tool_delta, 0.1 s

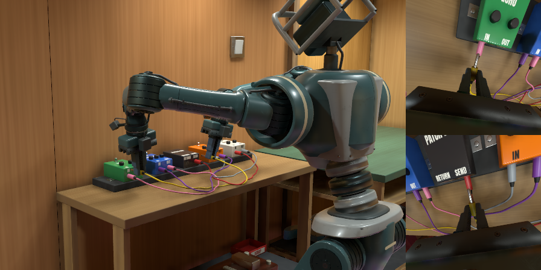R 30 392 1750, -23 97 -8, 69 23 69, 12. L -190 389 1529, 3 98 18, 70 -15 70, 13. Base. Camera 465, 0 18 98, 100 -1 0

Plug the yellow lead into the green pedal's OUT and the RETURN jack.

R500498501500500500488 L500502501500500500488 B500500500
